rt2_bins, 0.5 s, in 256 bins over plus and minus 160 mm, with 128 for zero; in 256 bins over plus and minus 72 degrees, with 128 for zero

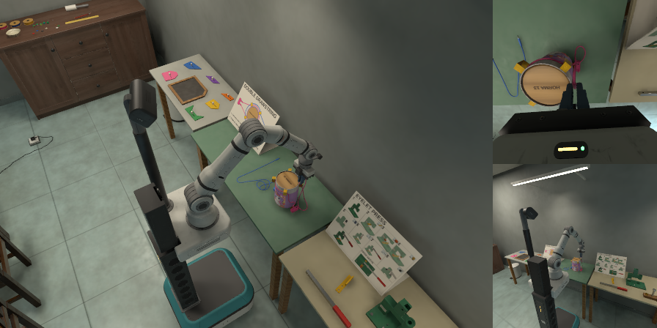R 598 -80 242, -8 0 -100, 6 -100 0, 7. Base. Camera -224 -936 1718, 33 57 -76, 86 -52 -2

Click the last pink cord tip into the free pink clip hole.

0 139 94 120 132 94 187 255 128 128 128
